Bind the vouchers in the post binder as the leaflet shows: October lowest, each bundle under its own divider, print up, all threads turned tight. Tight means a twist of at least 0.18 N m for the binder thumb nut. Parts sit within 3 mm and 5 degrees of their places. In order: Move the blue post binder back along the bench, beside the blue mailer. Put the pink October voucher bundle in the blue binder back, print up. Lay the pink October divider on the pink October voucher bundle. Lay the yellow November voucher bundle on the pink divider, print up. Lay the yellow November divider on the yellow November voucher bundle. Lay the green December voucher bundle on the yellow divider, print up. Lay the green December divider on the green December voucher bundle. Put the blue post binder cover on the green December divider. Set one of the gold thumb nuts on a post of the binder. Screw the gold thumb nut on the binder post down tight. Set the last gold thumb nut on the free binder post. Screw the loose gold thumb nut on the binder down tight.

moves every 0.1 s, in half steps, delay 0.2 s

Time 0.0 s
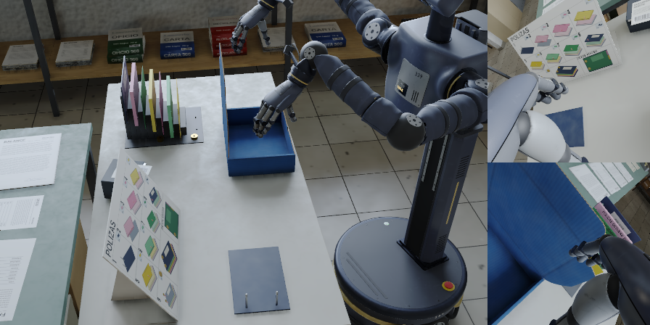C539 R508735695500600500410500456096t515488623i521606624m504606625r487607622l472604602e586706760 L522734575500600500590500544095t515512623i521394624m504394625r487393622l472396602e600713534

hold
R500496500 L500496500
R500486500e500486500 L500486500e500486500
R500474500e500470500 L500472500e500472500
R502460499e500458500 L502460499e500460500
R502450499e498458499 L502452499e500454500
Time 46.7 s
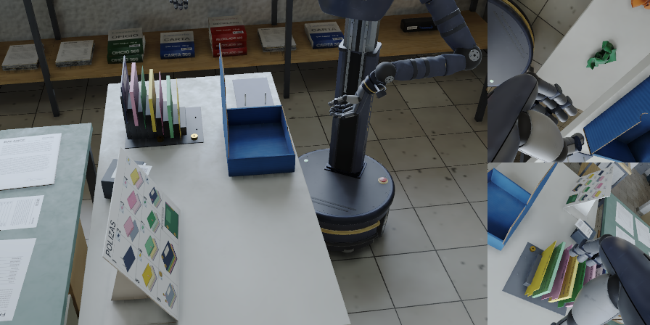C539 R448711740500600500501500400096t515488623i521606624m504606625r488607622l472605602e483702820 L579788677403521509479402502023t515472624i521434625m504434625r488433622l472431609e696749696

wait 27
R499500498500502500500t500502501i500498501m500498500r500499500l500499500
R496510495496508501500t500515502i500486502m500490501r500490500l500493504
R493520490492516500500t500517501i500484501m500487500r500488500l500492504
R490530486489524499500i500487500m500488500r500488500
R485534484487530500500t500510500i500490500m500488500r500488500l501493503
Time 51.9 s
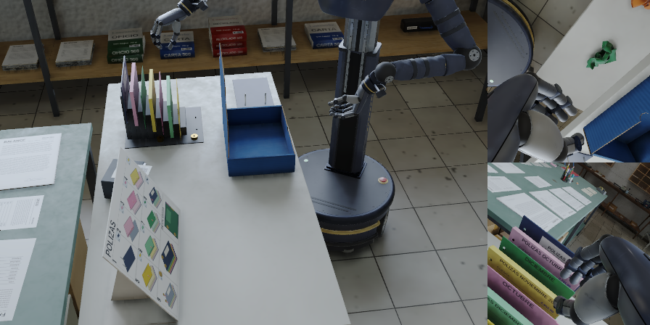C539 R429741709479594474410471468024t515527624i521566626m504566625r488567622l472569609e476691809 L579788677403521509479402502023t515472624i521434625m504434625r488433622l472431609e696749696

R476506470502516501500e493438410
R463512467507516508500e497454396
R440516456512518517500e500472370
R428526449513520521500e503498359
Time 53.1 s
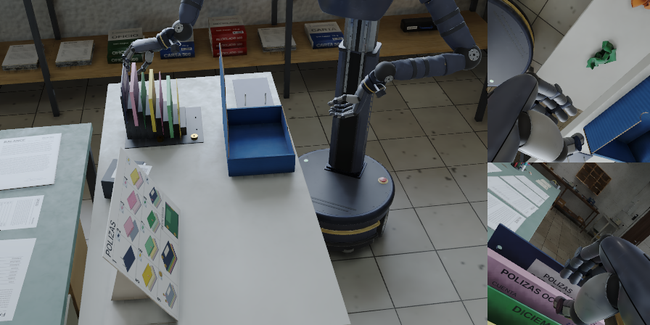C539 R403754692456589494411455490024t515527624i521566626m504566625r488567622l472569609e480666743 L579788677403521509479402502023t515472624i521434625m504434625r488433622l472431609e696749697

hold
hold
hold
R502500499
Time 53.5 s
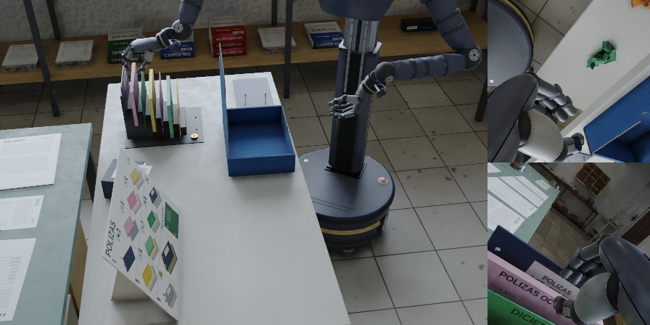C539 R402754693455589495411455490024t515527624i521566626m504566625r488567622l472569609e480665742 L579788677403521509479402502023t515472624i521434625m504434625r488433622l472431609e696749696

hold
hold
hold
hold
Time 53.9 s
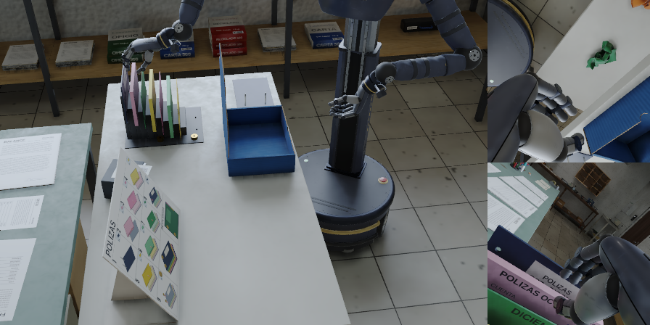C539 R403754692455589495411455490024t515527624i521566626m504566625r488567622l472569609e480665742 L579788677403521509479402502023t515472624i521434625m504434625r488433622l472431609e696749696

hold
R500498500 L500502500
Re501502502 L500508500e500508500
Re503504503 L500514500e500514500
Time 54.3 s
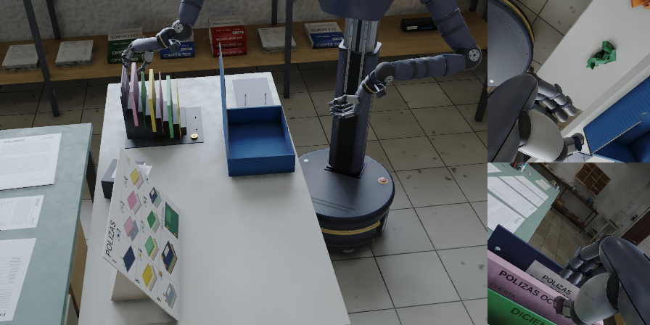C539 R403754692455589495411455490024t515527624i521566626m504566625r488567622l472569609e480665742 L579788677403521509479402502023t515472624i521434625m504434625r488433622l472431609e696749696

Re504504505 L500516500e500520500
Re502504508 L500520500e500522500
R502498499e502506508 L501526502e500526500
Re505508509 L500530500e500530500
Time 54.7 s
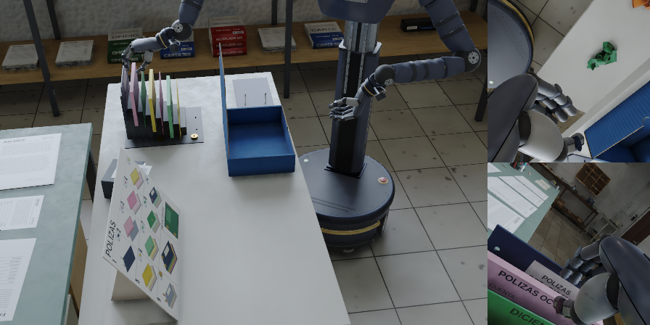C539 R402754693455589495411455490024t515527624i521566626m504566625r488567622l472569609e481666743 L579792677403521509479402502023t515472624i521434625m504434625r488433622l472431609e696752697

Re505510509 L500532500e500534500
R500498500e505512511 L500534500e500536500
R500498500e505512511 L500538500e500538500
Re505514511 L500542500e500540500
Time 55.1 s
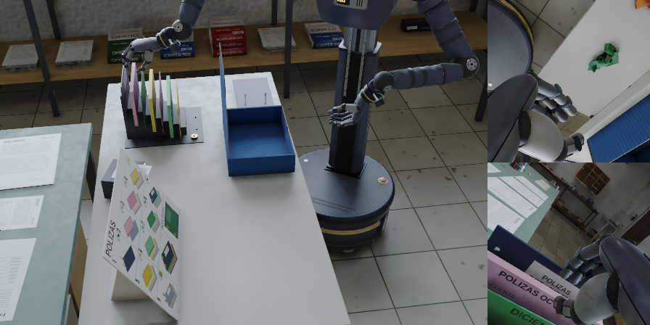C539 R403754693455589495411455490024t515527624i521566626m504566625r488567622l472569609e481668745 L579798677403521509479402502023t515472624i521434625m504434625r488433622l472431609e696758697

Re508514512 L500542500e500540500
Re508516512 L500544500e500542500
Re508516512 L500544500e501542502
Re507516510 L501544502e501542502
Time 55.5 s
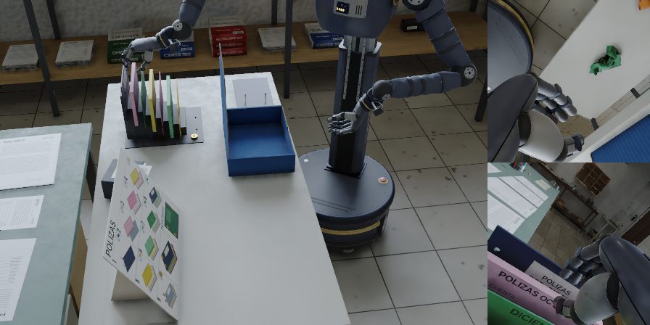C539 R403753693455589495411455490024t515527624i521566626m504566625r488567622l472569609e483671748 L579809677403521509479402502023t515472624i521434625m504434625r488433622l472431609e696769697

Re509518510 L501544502e501540502
Re509518510 L502544499e500542500
Re509520510 L502542499e500542500
Re509520510 L500540500e500542500
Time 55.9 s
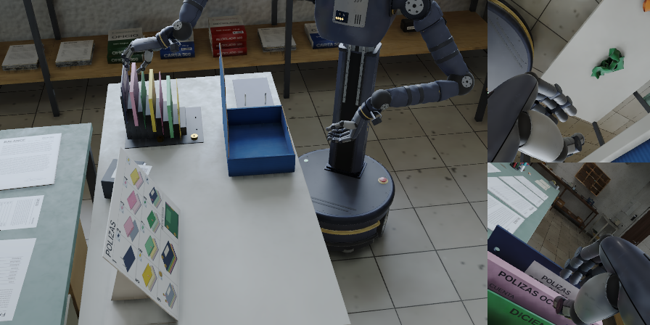C539 R402754693455589495411455490024t515527624i521566626m504566625r488567622l472569609e484674750 L579817677403521509479402502023t515472624i521434625m504434625r488433622l472431609e696776697

Re509520510 L500536500e499540498
Re509522510 L500532500e501540498
Re509522510 L500530500e501538498
R500500500e507518508 L500526500e499532498
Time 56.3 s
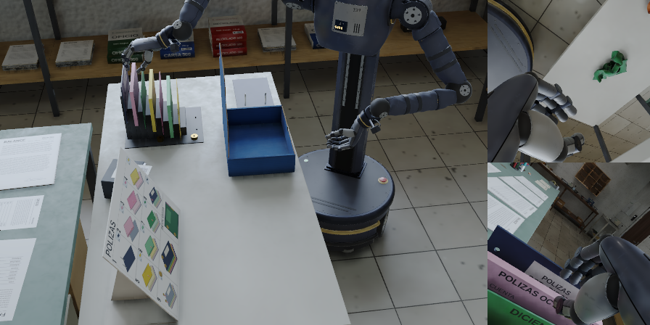C539 R402753693455589495411455490024t515527624i521566626m504566625r488567622l472569609e486678752 L579826677403521509479402502023t515472624i521434625m504434625r488433622l472431609e696785697

Re506514505 L500522500e500524500
R500502500e503510503 L500518500e500518500
Re503508503 L500516500e500514500
L500510500e500508500
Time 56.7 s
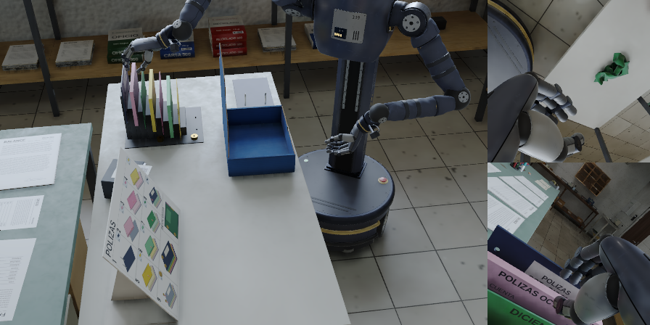C539 R402753693455589495411455490024t515527624i521566626m504566625r488567622l472569609e488682754 L579831677403521509479402502023t515472624i521434625m504434625r488433622l472431609e696792696

hold
hold
R502514501e490512507
R504528501501500502500e481522512
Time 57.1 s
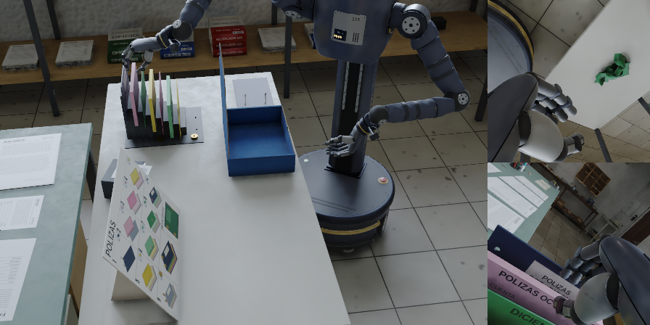C539 R402754692455589495411455490024t515527624i521566626m504566625r488567622l472569609e488683754 L579832677403521509479402502023t515472624i521434625m504434625r488433622l472431609e696794696

R502532501e480524510
R500526500e483520507
R500522500e485520507
R502520499e487518506
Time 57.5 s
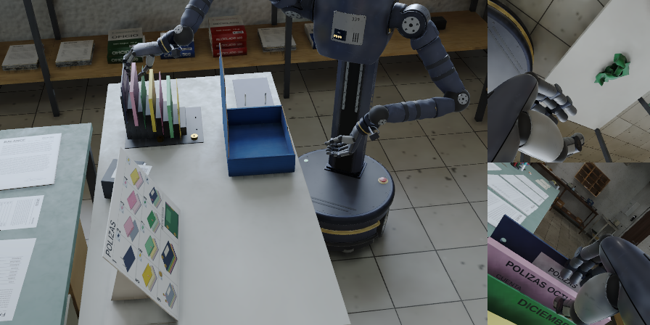C539 R403759693454589495412454490024t515527624i521566626m504566625r488567622l472569609e485688756 L579832677403521509479402502023t515472624i521434625m504434625r488433622l472431609e696794696

hold
R501508502
hold
Rt500502501i500494500m500495500r500495500l500495500
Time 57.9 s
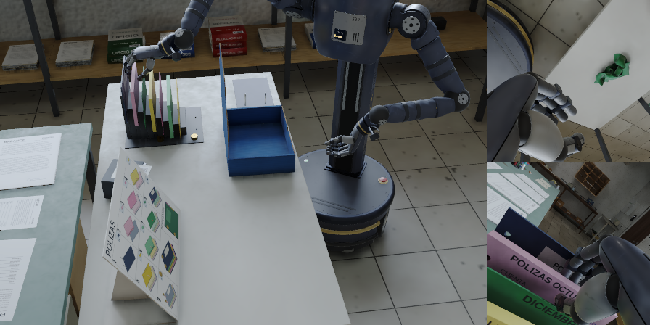C539 R403761693454589495412454490020t515531624i521566626m504566625r488567622l472569609e483690757 L579832677403521509479402502023t515472624i521434625m504434625r488433622l472431609e696794696

hold
Rt500503501i500493500m500495500r500495500l500495500
Rt500504500i500499499m500500499r500500499l500495500
Rt500505500l500495500
Rt500502499i500498499m500499499r500499500l500495500
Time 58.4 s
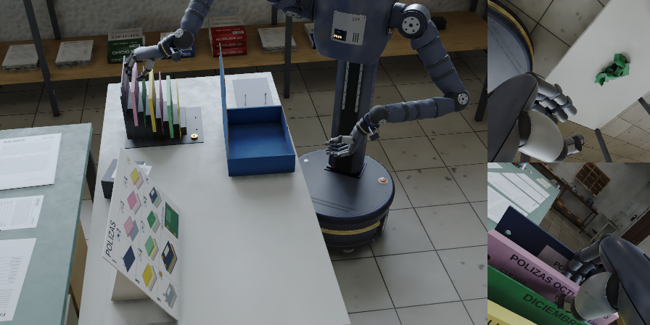C539 R403762693454589495412454490014t515533625i521562626m504562626r488563622l472564609e483690757 L579833677403521509479402502023t515472624i521434625m504434625r488433622l472431609e696794696

Rt501510496i499489497m500495499r500498500l500496500
Rt502521491i499483495m500491498r500496499
Rt503529487i499480493m501490497r500494498
Rm501491496
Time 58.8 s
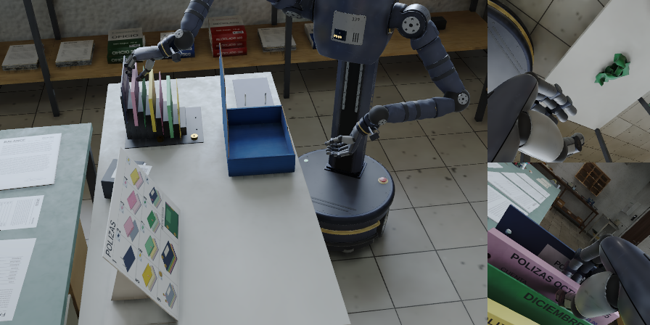C539 R403762693454589495412454490010t515537624i521561626m504562625r487564622l472557609e483690757 L579833677403521509479402502023t515472624i521434625m504434625r488433622l472431609e696794696

Rl500499500
hold
R502500499498502501500i497481492
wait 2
R502476499e494502521
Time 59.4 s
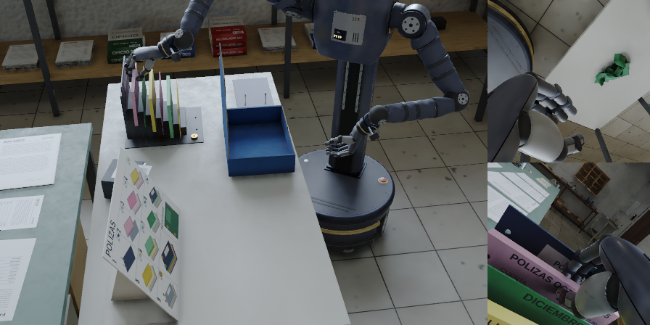C539 R403762693454589495412454490008t515538624i521560626m504561625r487563622l472557609e483690757 L579833677403521509479402502023t515472624i521434625m504434625r488433622l472431609e696794696

R502450499500500500500e490502541
R502420501499500496500e493494546
R506414505500500492500
R501424502502498480500
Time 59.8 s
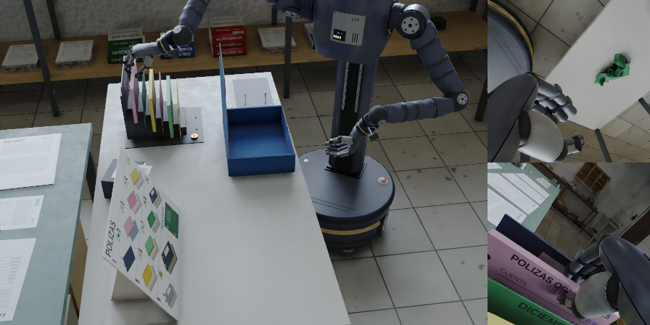C539 R403756692456589495411455490008t514537624i520560626m504561625r487562622l472557609e482691761 L579833677403521509479402502023t515472624i521434625m504434625r488433622l472431609e696794696

R495436497505494469500
R495440497504494465500
R498440501504494465500
R501438502505492463500
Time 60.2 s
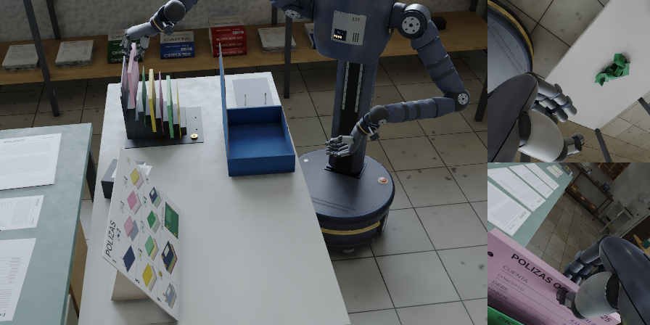C539 R403740693475597497404475486007t515537624i519559625m504559624r487560621l472556609e482688766 L579833677403521509479402502023t515472624i521434625m504434625r488433622l472431609e696794696

R506440506506492465500m500494498r501499500
R519444534502492472500
R533450565500494481500
R545466591501498483500
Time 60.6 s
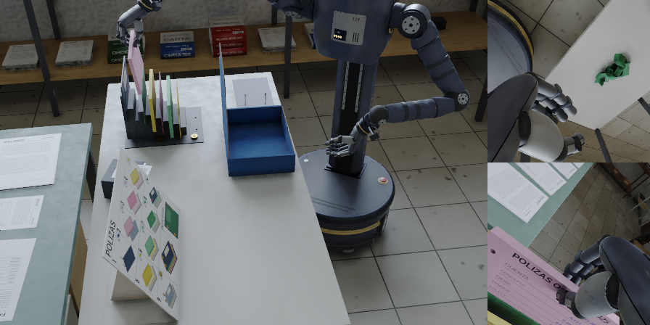C539 R405729694497600500402497481007t515537624i519559625m504559624r488559621l472556609e482690761 L579833677403521509479402502023t515472624i521434625m504434625r488433622l472431609e696794696

R552490595502500480500t504528486i501483493m500495498l501499500
R556516587505502475500
R556536579508504470500
R556546575509504468500
